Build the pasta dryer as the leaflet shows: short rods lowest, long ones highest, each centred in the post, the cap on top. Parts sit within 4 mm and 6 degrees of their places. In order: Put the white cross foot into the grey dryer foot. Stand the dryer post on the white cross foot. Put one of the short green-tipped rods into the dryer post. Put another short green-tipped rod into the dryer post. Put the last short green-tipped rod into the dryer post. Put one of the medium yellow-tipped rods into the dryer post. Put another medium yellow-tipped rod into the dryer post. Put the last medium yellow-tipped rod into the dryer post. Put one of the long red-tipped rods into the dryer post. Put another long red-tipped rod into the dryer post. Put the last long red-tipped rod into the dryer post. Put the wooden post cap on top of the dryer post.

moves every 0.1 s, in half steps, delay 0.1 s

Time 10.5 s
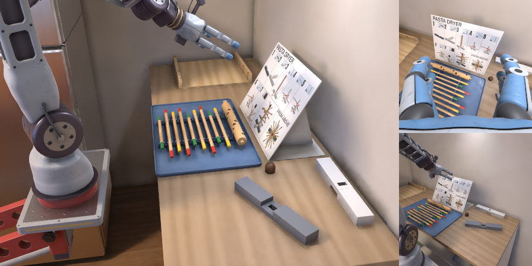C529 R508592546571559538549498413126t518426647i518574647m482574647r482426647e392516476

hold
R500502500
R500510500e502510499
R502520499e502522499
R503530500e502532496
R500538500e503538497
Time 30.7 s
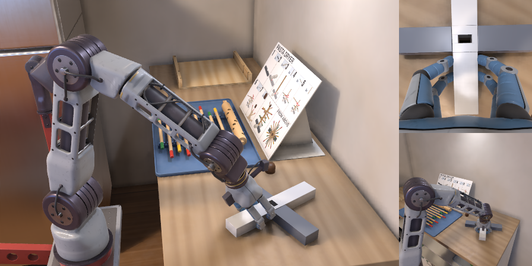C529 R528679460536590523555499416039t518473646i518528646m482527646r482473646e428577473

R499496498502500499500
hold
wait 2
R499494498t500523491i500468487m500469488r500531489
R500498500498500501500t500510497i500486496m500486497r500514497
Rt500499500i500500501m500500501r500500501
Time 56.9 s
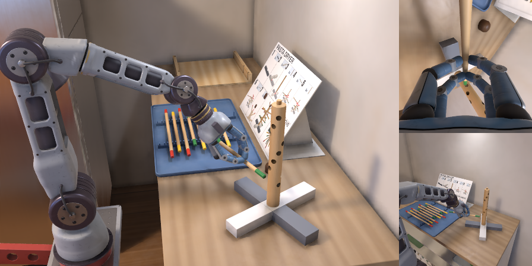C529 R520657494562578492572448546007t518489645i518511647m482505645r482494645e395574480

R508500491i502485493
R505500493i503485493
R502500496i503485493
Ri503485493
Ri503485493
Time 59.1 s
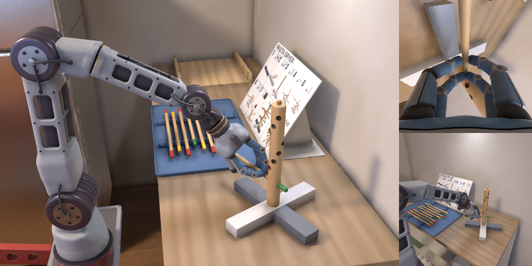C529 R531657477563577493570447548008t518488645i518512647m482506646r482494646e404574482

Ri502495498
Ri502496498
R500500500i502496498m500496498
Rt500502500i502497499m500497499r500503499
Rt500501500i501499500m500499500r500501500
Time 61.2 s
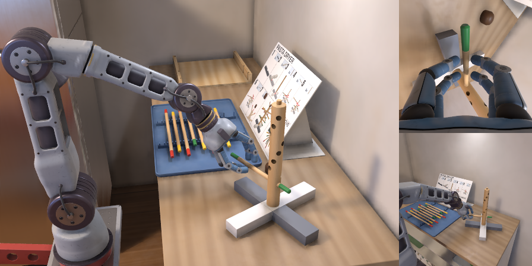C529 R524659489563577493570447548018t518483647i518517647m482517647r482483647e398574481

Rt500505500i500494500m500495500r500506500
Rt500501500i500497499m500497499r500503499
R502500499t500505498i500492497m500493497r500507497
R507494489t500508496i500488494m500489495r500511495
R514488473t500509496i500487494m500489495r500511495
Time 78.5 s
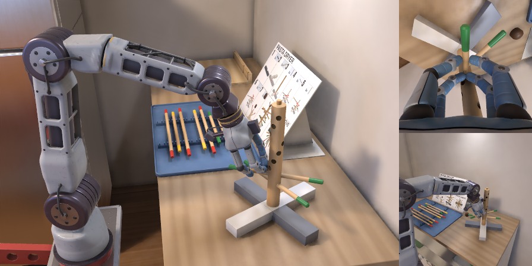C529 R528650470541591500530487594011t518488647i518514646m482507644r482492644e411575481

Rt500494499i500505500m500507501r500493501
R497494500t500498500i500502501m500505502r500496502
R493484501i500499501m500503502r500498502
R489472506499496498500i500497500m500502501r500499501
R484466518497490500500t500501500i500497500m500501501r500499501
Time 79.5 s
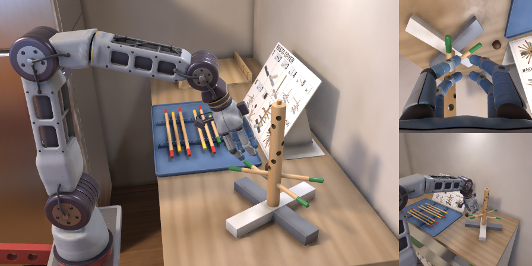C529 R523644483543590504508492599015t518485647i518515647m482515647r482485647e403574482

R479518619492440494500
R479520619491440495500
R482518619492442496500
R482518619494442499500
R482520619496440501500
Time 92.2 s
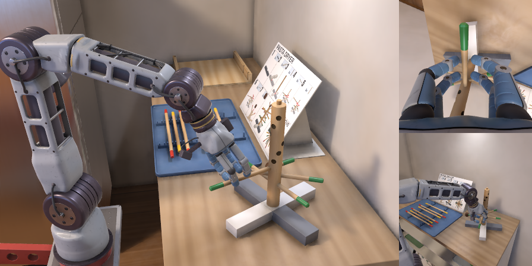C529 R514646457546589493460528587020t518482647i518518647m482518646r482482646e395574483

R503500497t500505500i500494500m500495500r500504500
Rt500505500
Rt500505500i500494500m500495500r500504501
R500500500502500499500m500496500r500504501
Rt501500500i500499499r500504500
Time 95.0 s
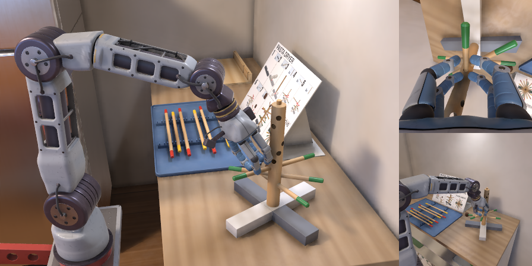C529 R528642464547588493460528587016t518484647i518516647m482513646r482487645e407574481

R457474517498492501500
R440498534498486501500r500499500
R431516557501480502500m500501500
R431522583501474502500r500499500
R439520602501470504500
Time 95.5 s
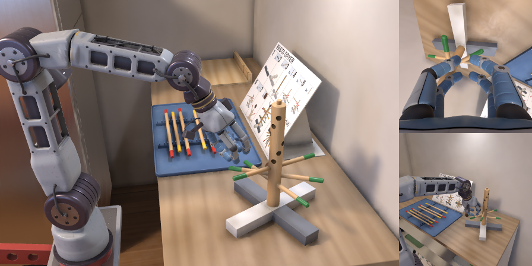C529 R513640474547588498450528582015t518485647i518515647m482514646r482486646e393575483

R447516611501468504500
R454514614502466506500
R454514614504464507500
R454518614505464509500
R451520613506466511500
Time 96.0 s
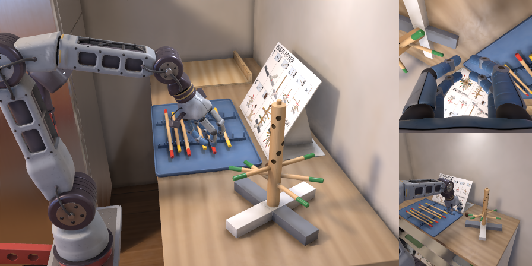C529 R499645504541590513426525563015t518485647i518515647m482515646r482485646e383576478

R451524613506464513500
R451528610507460515500
R450532609510456518500
R451534608511452522500
R454538608513448525500
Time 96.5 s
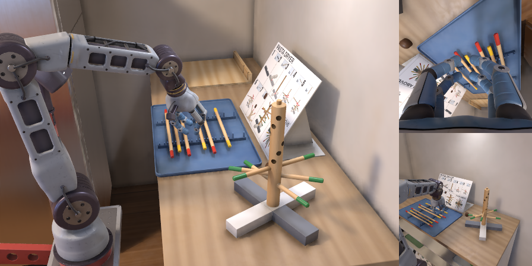C529 R485652534521593529406511533015t518485647i518515647m482515646r482485646e388575475

R456542607513446528500
R459540601513448528500
R467540589509458524500
R478534570506474516500
R487526547505488509500
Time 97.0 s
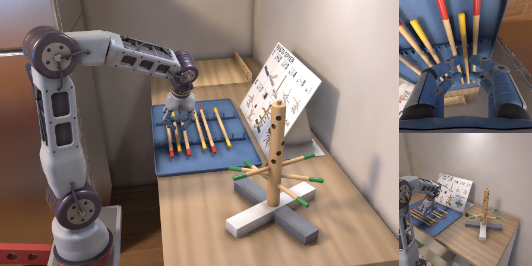C529 R474663560485591538401488490015t518485647i518515647m482515646r482485646e408574485

R496516527
hold
hold
hold
R499504514
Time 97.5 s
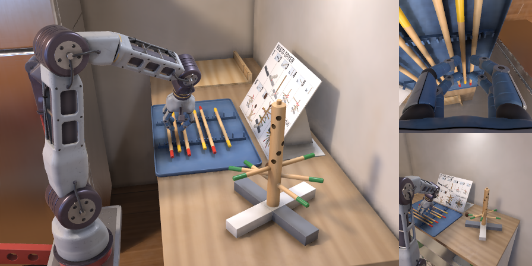C529 R472666565482590540402486487015t518485647i518515647m482515646r482485646e413575489

R496510529
R493520548
R490526560502498499500
R492532559
R493532548
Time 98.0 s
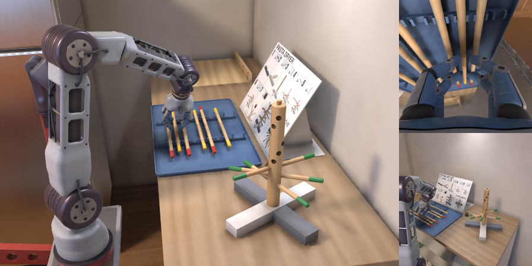C529 R471670576482590540402486486015t518485647i518515647m482515646r482485646e417576494

R496532529
R497530513
R500518503
Ri500502500
hold
Rt500495501i500503500
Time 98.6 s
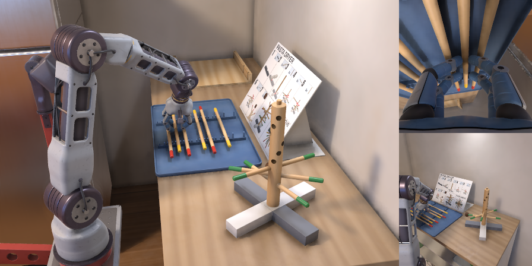C529 R470676582482590540402487486009t518488646i518513646m482515646r482485646e421577499

R499510498t500497501i500502501m500499500r500501500
R499514498m500496500r500505500
R500518500
Rm500496500r500505500
R497518500i500503501m500496500r500505500
Rm500496500r500505500
Rm500496500r500505500
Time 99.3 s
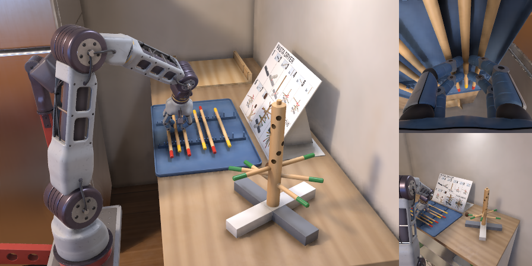C529 R470676582483590540402487486007t518489645i518513645m482510646r482491647e421577499

Rm500496500r500504500
Rt501500500i500497499m500495498r500506497
Rt501510496i500484493m500482490r500519489
Rt501518491i500472485m500470481r500530480
R497510500t501521489i500468482m500467478r500533477
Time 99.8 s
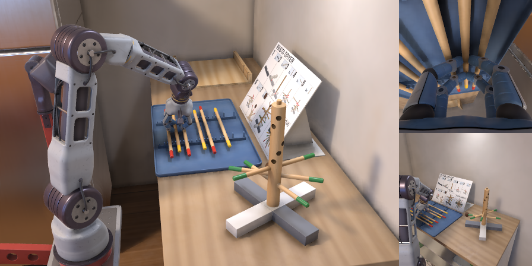C529 R470676582483590540402487486006t518490644i518512645m482506646r482496646e421577499

R497482500
R499454498r500532478
R499456498
Rt500516492i500477488m500475485r500525485
Rt500510496i500486494m500484492r500516492
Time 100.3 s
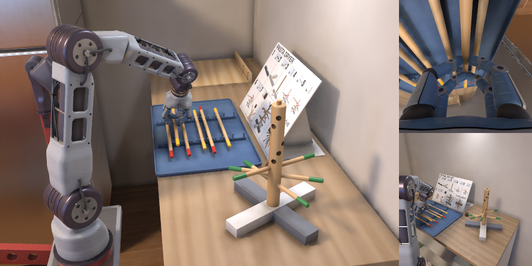C529 R470670582482590540402487486005t519490645i518511645m482506645r482496645e419577497

Rt500508497i500488495m500486493r500514493
R500496500
R500484500t499510496r500515492
R500472500
R500468500
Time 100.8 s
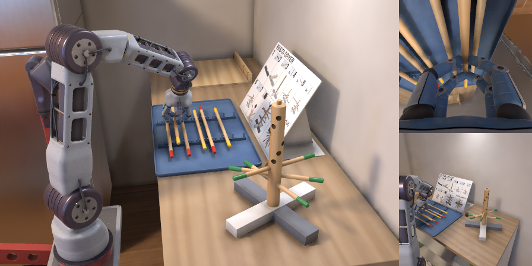C529 R470667582482590540402486486007t518489646i518511645m482506646r482496646e418576497

R500470500
R501482502
Rt501511495i501487495m500484492r500516492
R500500500
hold
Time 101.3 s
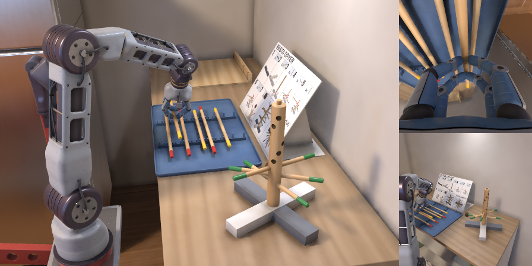C529 R470663582482590540402487486006t518489646i518511645m482506646r482496646e417576495

R500498500
R500490500e502490499
R502474499e502472499
R502460499e503460497
R500454500t499510496i501486494e503456497
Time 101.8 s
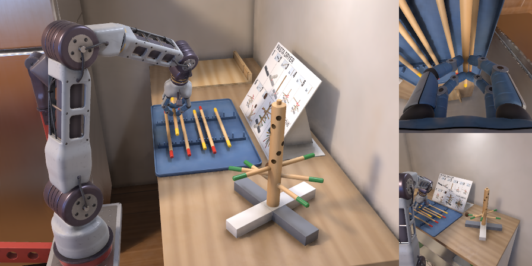C529 R470658582482590540402487486006t519490645i518512645m482506646r482496646e417573495

R498456501e502456499
R498466501e503458500
R499484498e503476500
hold
R500500500
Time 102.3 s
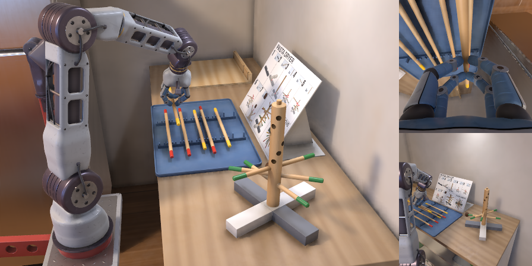C529 R470650582482590540402486486006t518490646i518512645m482506646r482496646e418563495

hold
hold
R501498486500510500500
R503494472500520503500
R504490461500528503500
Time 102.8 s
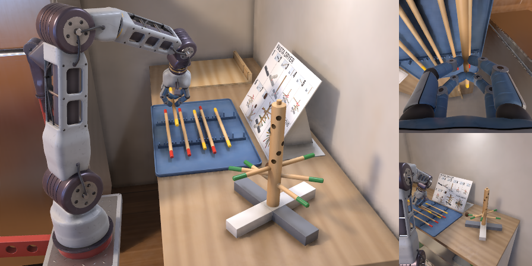C529 R470650580484590541401486491006t518490646i518512645m482506646r482496646e417563494

R505490452500536503500
R505486434501548504500
R506482417501562504500t501511494i501484493m500482491r500518490
R506480404501572504500t501514493i501480491m500479489r500521488
R507480398502576506500t500516491i501477488m500476486r500524485
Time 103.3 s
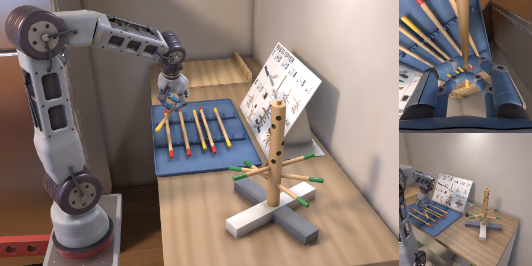C529 R472646562500589546408482535006t518490645i518512645m482506646r482496646e404562481

R508478397502578506500t500518490i501474486m500473483r500528483
R508480397501578504500t500520489i501471484m500470481r500530480
R508480400503578503500t500522487i501468481m500467478r500533477
R506480401504578502500i501468481
R508480403503580503500i501468481
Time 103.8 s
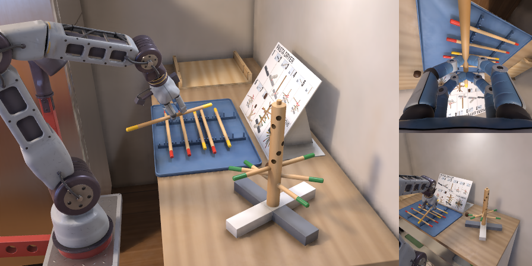C529 R475641535528588539455476586004t518491645i518511645m482506645r482496645e379566467

R509482404503580503500i501468481
R510482406503578500500
R512482407503578500500
R513482412501580502500
R513482412501580502500
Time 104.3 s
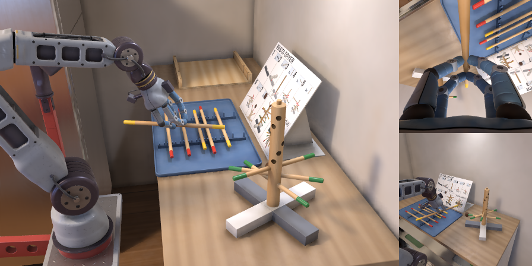C529 R478636509547587514525472593004t518491645i518511645m482506645r482496645e362572464

R514482413501580502500
R515484415501580502500
R516486419500580500500
R517484421500580500500
R519486422501580502500
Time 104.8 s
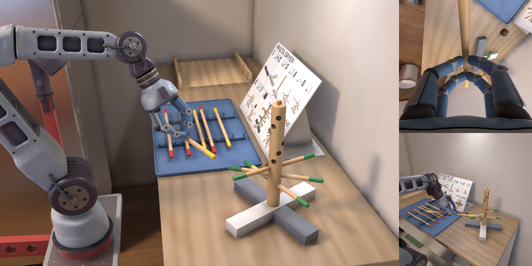C529 R481632485545588481581470551004t518491645i518511645m482506645r482496645e363571468

R520486424501580502500
R520486427500580503500
R519486429501580504500
R522486432504578505500
R523486434504578505500
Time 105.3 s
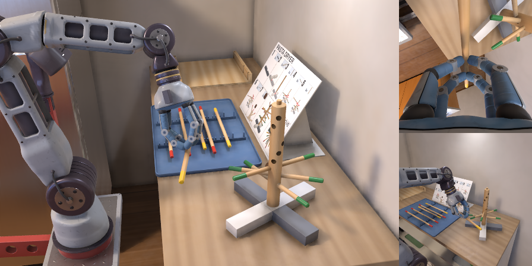C529 R485628464519589459594471481004t518491645i518511645m482506645r482496645e378565478

R525486436504578505500
R526486437505578506500
R526486440508578506500
R525486443509578505500
R525484446510578502500
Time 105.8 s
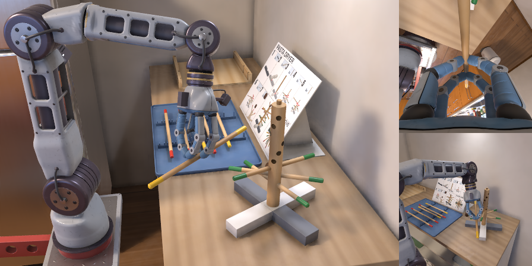C529 R490624448485592465557479421004t518491645i518511645m482506645r482496645e404562482

R526486447510578502500
R525486448513576503500
R526488450514576501500
R526488456514576499500
R525492458515576496500
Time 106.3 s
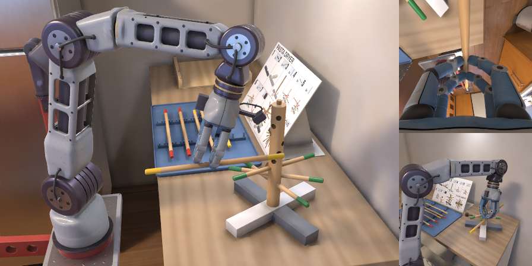C529 R496620435468595495489491401004t518491645i518511645m482506645r482496645e427564474

R526494463515576493500
R526498466516576492500
R524504470515576490500
R524510472512576490500
R526516478511576488500i501468481
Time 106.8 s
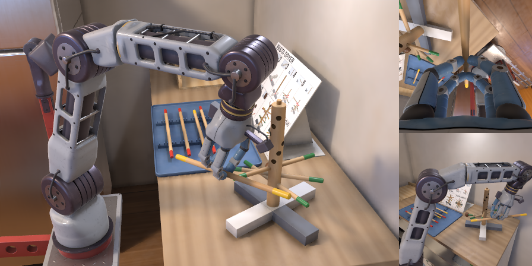C529 R504620427484595527426507433004t518491645i518511645m482506645r482496645e436568462

R527524483513578487500i501468481
R525532487511578485500i501468481
R526540491509576485500i501468481
R526546500507574486500i501468481
R526550507505568488500i501468481
